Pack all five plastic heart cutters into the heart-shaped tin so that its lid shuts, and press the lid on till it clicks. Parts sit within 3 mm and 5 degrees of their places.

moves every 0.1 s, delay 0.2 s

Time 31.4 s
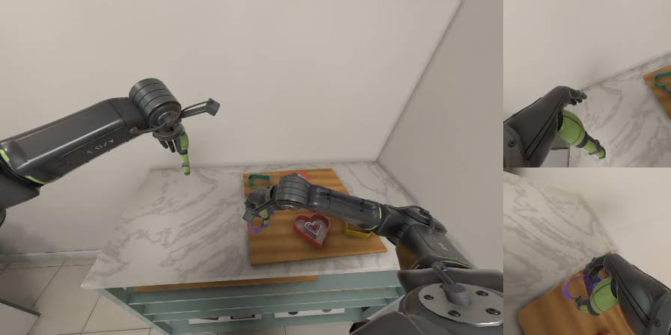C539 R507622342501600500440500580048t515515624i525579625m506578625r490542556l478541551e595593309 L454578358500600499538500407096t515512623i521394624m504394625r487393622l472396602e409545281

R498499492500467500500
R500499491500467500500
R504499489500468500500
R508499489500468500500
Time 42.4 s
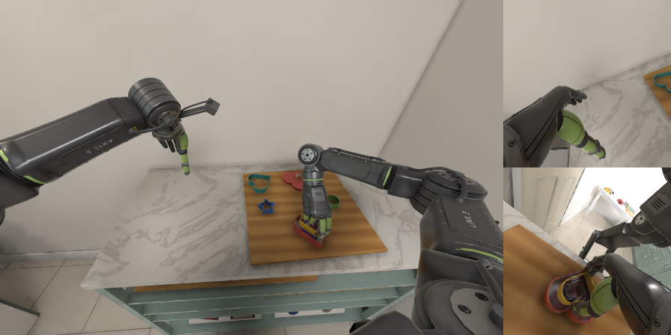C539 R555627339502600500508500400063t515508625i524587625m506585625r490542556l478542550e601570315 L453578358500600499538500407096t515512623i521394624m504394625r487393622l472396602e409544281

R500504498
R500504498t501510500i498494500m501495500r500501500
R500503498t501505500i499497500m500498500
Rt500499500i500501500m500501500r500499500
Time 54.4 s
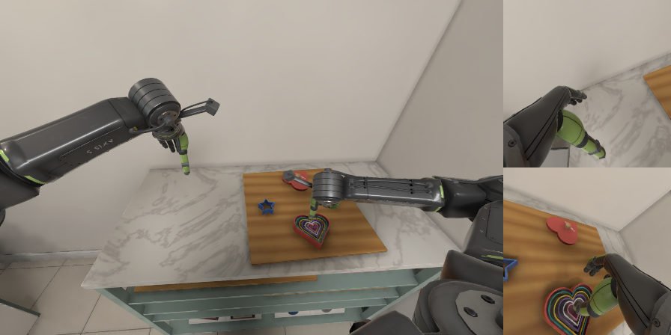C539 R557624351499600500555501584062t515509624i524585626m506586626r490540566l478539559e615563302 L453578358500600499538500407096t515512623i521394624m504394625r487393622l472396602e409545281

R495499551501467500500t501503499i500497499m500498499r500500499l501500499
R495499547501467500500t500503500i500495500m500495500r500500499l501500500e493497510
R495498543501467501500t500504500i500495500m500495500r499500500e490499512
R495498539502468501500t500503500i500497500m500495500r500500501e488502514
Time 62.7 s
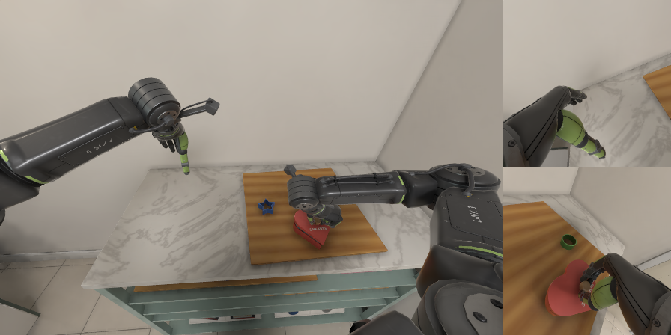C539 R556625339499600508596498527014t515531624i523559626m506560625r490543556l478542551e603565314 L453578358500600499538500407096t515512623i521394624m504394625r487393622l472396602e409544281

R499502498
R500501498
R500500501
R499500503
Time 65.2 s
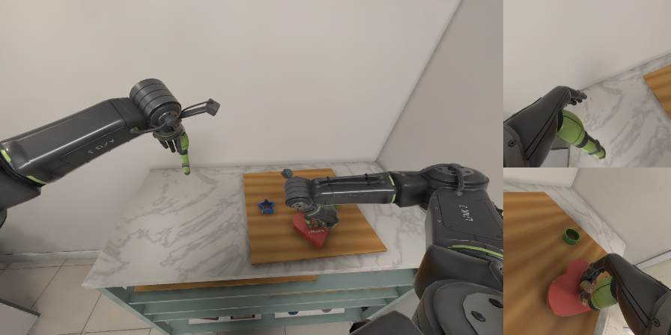C538 R556630341500600502597499526014t515531624i523559625m506559625r490543556l478542551e601566316 L454578358500600499538500407096t515512623i521394624m504394625r487393622l472396602e409545282

R500496498500500500500t500504499i500498499m500498499
Rt500499500i500501500m500501500
R499497498t500497500i499503500m500503500
Rt500496500i499505500m500505500
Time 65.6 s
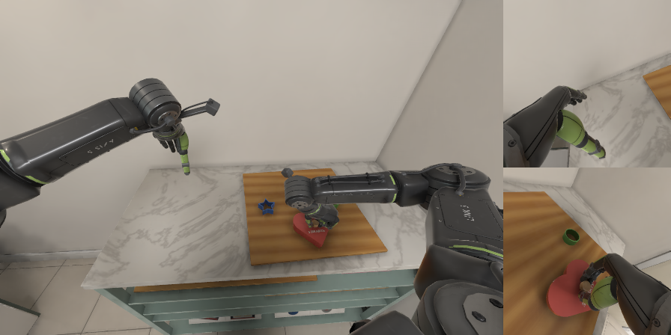C539 R555629341500600501597500526015t515530624i524559626m506560626r490543556l478542551e601566315 L454578358500600499538500407096t515512623i521394624m504394625r487393622l472396602e409544281

Rt500493500i500510500m500509500r500498504l501498503
Rt500497500i500507500m500507500r500499504l501497504
Rr500498507l500499503
R500498499r500500504l500499502
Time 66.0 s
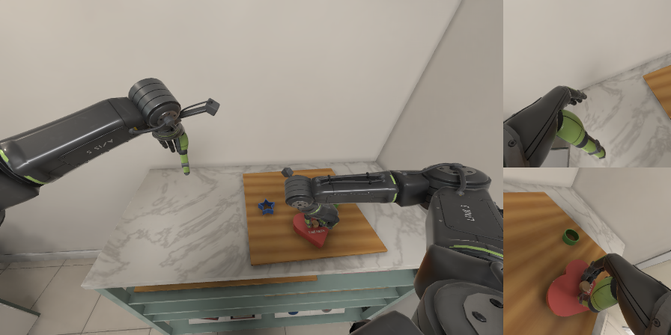C539 R555629341500600501597500526026t515525624i523566626m506566626r490542557l478542552e602566315 L453578358500600499538500407096t515512623i521394624m504394625r487393622l472396602e409544281

R500495499i501500500r500500503l500500502
R500491499m500499500r500500502
R499486499r500500502l500500502
R499483499t500494500i500506500m500506500r500500502e499489502
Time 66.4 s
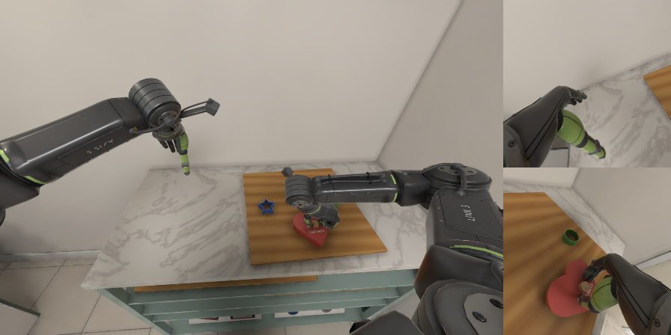C539 R556628341500600501597500526031t515524624i523569626m506570626r490541563l478540556e602566315 L453578358500600499538500407096t515512623i521394624m504394625r487393622l472396602e409544281

R498484501t500485500i500515500m500515500l500500502e498488503
R496486505r500499501e495488505
R492482511l501500501e492484508
R489475516l501500501e487481511
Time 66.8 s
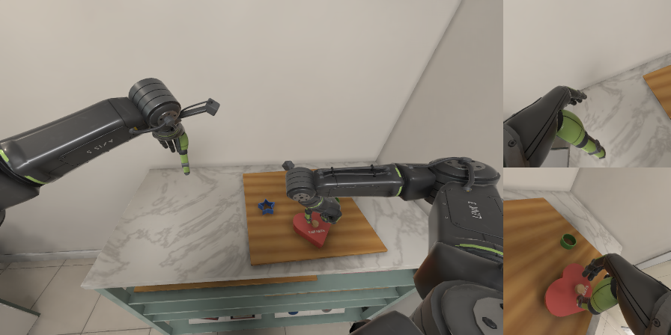C539 R555622341500600501597500526044t515518624i524576626m506576626r490541565l478540558e602562316 L453578358500600499538500407096t515512623i521394624m504394625r487393622l472396602e409544281

R486468521e484476511
R484465523l500499501e483472511
R485466521e481474510
R488472517e484478507
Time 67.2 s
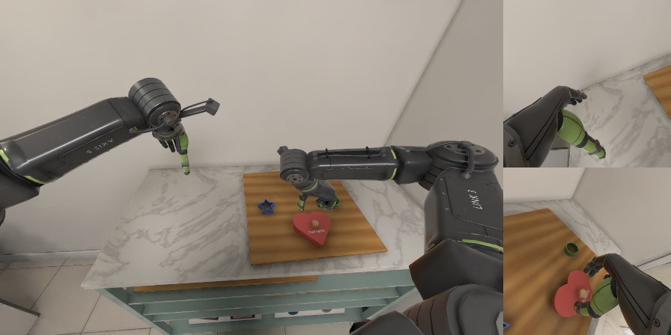C539 R551612348500600501597500526060t515509624i524584626m506584626r490540566l479540559e597554319 L453578358500600499538500407096t515512623i521394624m504394625r487393622l472396602e409544281

R492480512e487485505
R495487507e492492503
R497493502
hold
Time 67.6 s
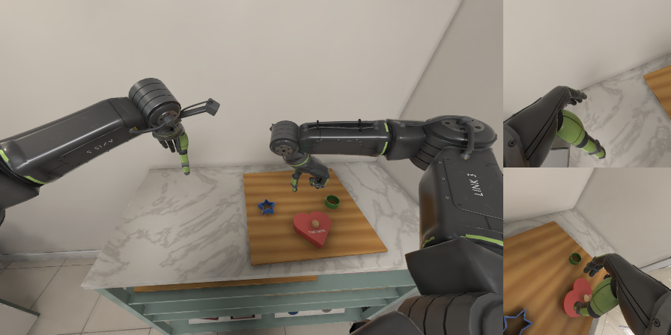C539 R546600356500600501597500526060t515509624i524584626m506584626r490540566l478539560e591544322 L454578358500600499538500407096t515512623i521394624m504394625r487393622l472396602e409544281

hold
hold
hold
hold
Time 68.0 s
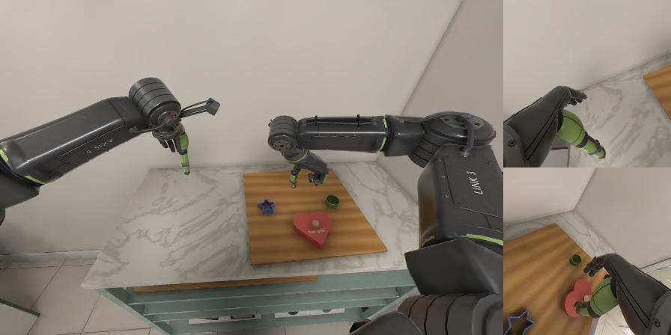C539 R545599357499600501597500526060t515509624i524584626m506584626r490540566l478539560e590543323 L454578358500600499538500407096t515512623i521394624m504394625r487393622l472396602e409544281

hold
hold
hold
hold
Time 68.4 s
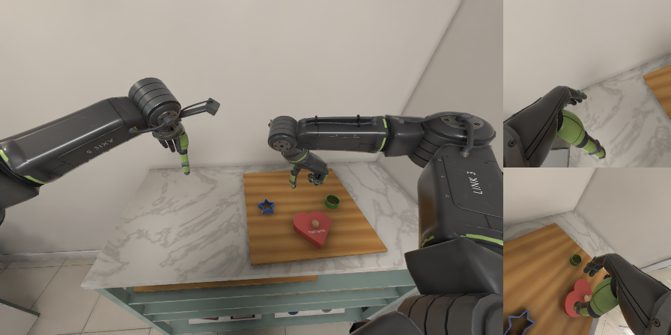C539 R545599357499600501597500526060t515509624i524584626m506584626r490540566l478539560e590543323 L454578358500600499538500407096t515512623i521394624m504394625r487393622l472396602e409544281

hold
hold
hold
hold
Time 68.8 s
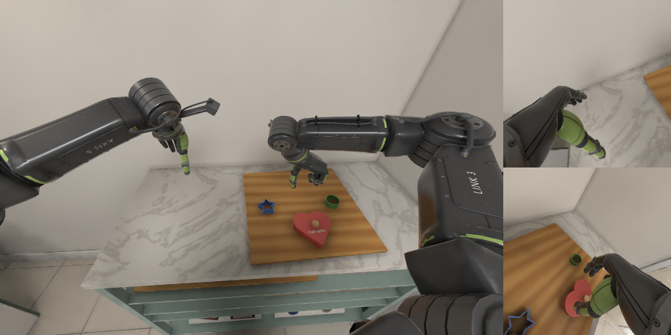C539 R545599357499600501597500526060t515509624i524584626m506584626r490540566l478539560e590543323 L454578358500600499538500407096t515512623i521394624m504394625r487393622l472396602e409544281

done
